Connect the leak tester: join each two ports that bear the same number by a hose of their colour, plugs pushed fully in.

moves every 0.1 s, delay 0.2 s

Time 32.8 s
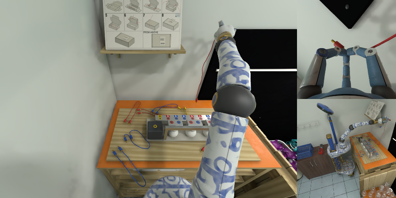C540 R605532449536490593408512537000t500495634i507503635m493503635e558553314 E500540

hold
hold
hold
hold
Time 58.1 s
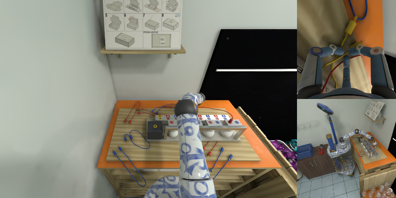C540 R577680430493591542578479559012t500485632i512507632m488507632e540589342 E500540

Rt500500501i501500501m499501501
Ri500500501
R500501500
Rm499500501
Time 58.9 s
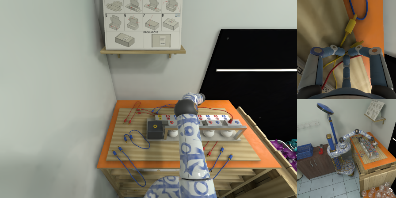C540 R577680430493591542578479559009t500488633i511506633m489506633e540589342 E500540

Rt500505500i496497500m504497500
Rt500505500i496497500m505497500
Rt500501499i495497500m502499499
Rt500503498i498499498m503498497
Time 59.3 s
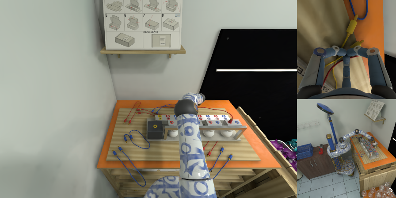C540 R577680430493591542578479559002t500492634i507504634m492505634e540589343 E500540

Rt500506496i494497495m507496494
Rt500508495i492495493m510494493
Rt500509494i491494492m512493491
hold
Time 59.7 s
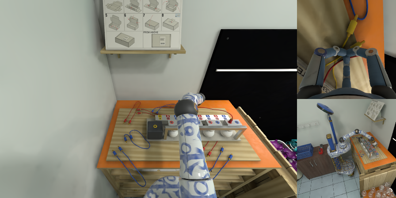C540 R577680430493591542578479559000t500493634i505504633m493505634e540589342 E500540

hold
R500499500
R500497500
R500493500
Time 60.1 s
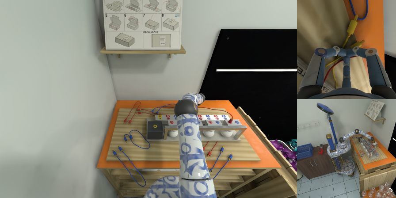C540 R577680429493591542578479559000t500493633i505503633m493505634e540589342 E500540

R500490500
R500487500
R500487500
R499491500
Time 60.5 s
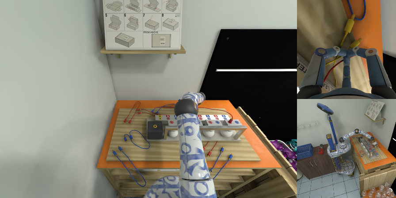C540 R577677429493591542578479559000t500493633i505503633m493505634e539587342 E500540

hold
R500499501
hold
hold
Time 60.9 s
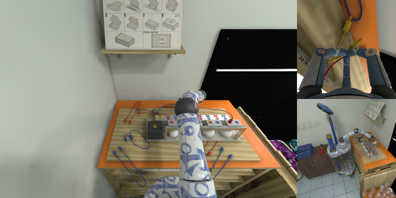C540 R577674429493591542578479559000t500493634i505503633m493505634e539585341 E500540

R498497501501498500500
R497494502503495501500t500514489i484490485m519489483
R495491502504492502500t500522480i476485471m527484469
R493488503505490502500t500525476i472483464m530482462
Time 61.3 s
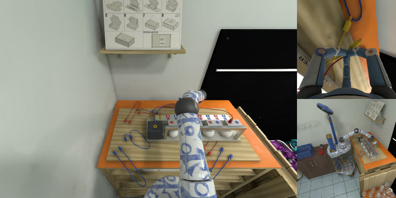C540 R577673429492590542577478560000t500493633i505503633m493505634e540584341 E500540

R491486505505489502500
R488485507505489502500m530482461
R485485509505489502500t500525476i473484463
R483484510505489502500
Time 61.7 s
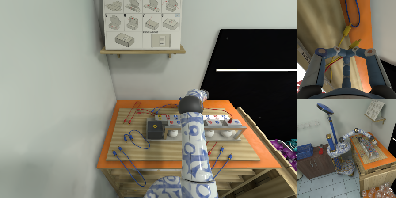C540 R574669430483587546568476569000t500493633i504503633m493504634e543581339 E500540

R481482511505489502500
R480482511505489502500
R478481510504489502500
R477480509504488502500
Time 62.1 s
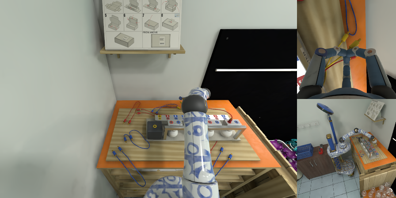C540 R569663432474584548558473577000t500494633i504503633m493504634e545579338 E500540

R475479509503488502500
R475479509502489502500
R474478508502490502500e495501501
R473477507502489502500
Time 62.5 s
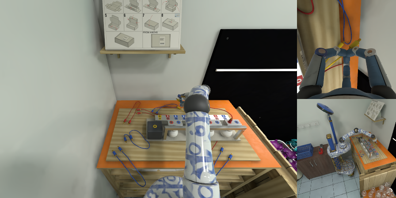C540 R562657434465581547545471585000t500494633i504503633m493504634e546578337 E500540

R471476506502489501500
R470474504502489501500
R469473501502489501500
R468472499501490501500
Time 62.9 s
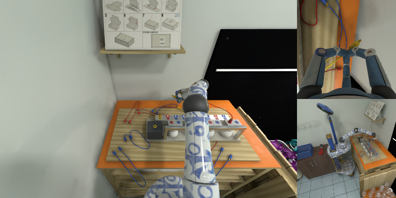C540 R553648435457580542532470590000t500494633i503503633m493504634e545578337 E500540

R468472497500490501500
R470473496501490501500
R482482495500493501500
R489487496500496501500
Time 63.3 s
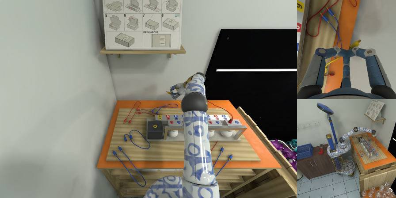C540 R541637433451579536519469593000t500494633i503503633m493504634e543574336 E500540

R494493498
R498498499500499500500
hold
hold
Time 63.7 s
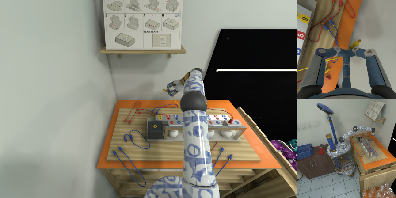C540 R536632432448579534514469594000t500494633i503503633m493504634e542573335 E500540

hold
hold
hold
hold
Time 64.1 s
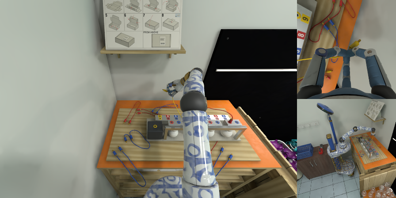C540 R536633432448579533513469594000t500494633i503503633m493504634e542573335 E500540

hold
hold
hold
R497499493502497495500t500523477i474484465m530483463
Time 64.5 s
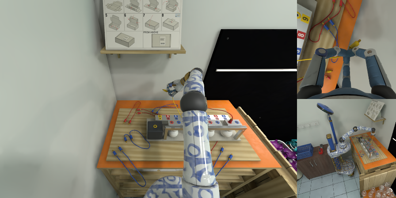C540 R536633432448579533514469594000t500494633i503503633m493504634e542573335 E500540

R494499484505492489500t500521482i477486472m527484470
R488497472508486481500t500518485i481488478m524486476
R484497462509481475500t500514489i485490484m520489482
R482497456508478471500t500513490i486491486m518490484e460461458
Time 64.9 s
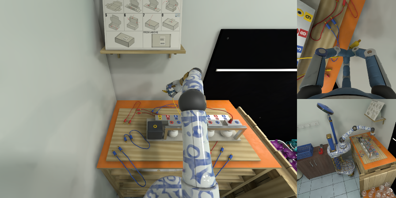C540 R535633427454582534502463593000t500494633i503503633m493504634e535564328 E500540

R481498455507477469500t500512491i488492488m517491486
R481498456505476468500t500511492i489492489m516491487
R481497455502475469500t500510492m515492488
R481498455500475469500t500510493i490493490m514492489
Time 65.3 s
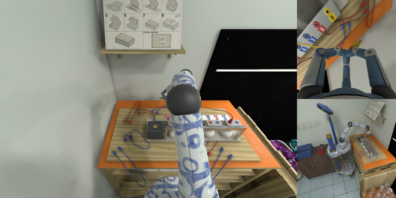C540 R528633408480592535456460580000t500494634i504503633m492504634e520549309 E500540

R480499456498475469500
R480498456496475469500i491493491
R481500458495476470500t500509493m513493489
R484507464494480474500e477501474
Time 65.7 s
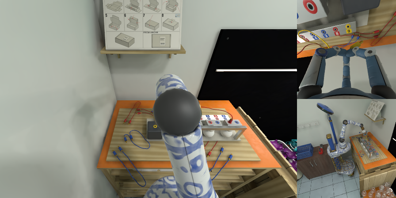C540 R521632389510593534417489555000t500493634i504504633m492504635e512542290 E500540

R488514474494486480500m513493490
R494514487496493489500
R498510496i491494492
R500505499
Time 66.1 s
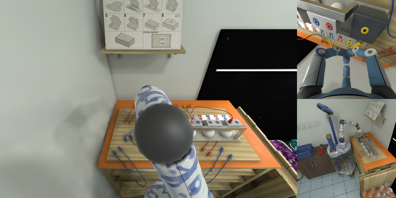C540 R516636375532589534407522530000t500493634i504504633m492504635e505542282 E500540

hold
hold
hold
hold
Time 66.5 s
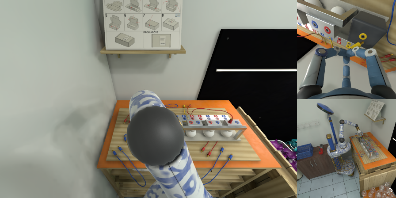C540 R516638374533589533407523530000t500493634i504504633m492504635e504543283 E500540

hold
hold
R502505499
R504509499
R505511499
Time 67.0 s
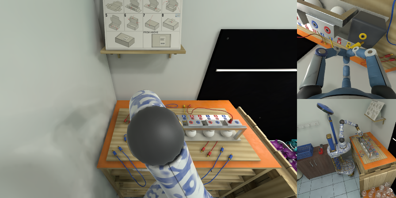C540 R516638374532589533407523530000t500493634i504504633m492504635e503543283 E500540

R505511499
R503508500
R501505502
R500503502
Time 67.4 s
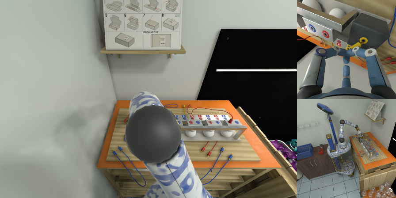C540 R518643374533589533407523530000t500493634i504504633m492504635e502544285 E500540

R499502502
R497502500
R496502498
R495500496499500501500
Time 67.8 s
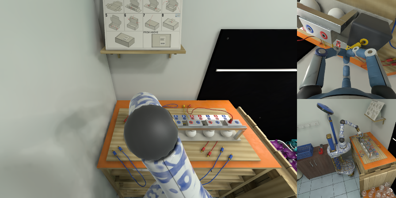C540 R518644375533589533407523530000t500493634i504504633m492504635e501545286 E500540

R495498496
R494497496498499502500
R492497495497499503500
R491498495497500503500
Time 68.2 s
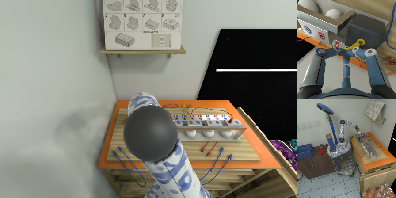C540 R516644373532589532407522529000t500493634i504504633m492504634e502544285 E500540

R491499495498500502500
R491500494497500502500
R492501494497500502500
R495501497
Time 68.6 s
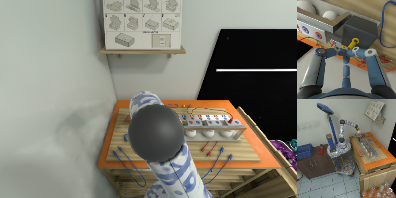C540 R512642371528591529406520528000t500493634i504504633m492504634e504543284 E500540

hold
hold
hold
hold
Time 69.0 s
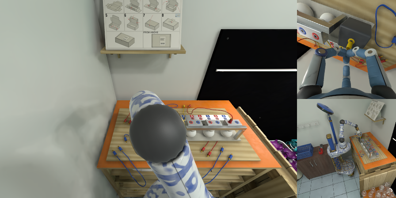C540 R510642370527592527406519527000t500493634i504504633m492504634e505543284 E500540

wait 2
R501504500
R501508502
R502511502t500509494
R502512502
R502512502
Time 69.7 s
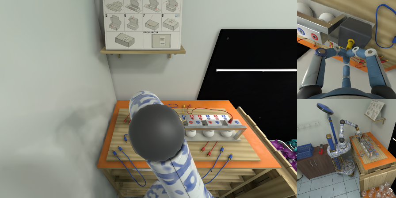C540 R510644371527592527406519528000t500493634i504504633m492504634e504543285 E500540

R502512501
R503512501
R503512501i492494493
R501509501
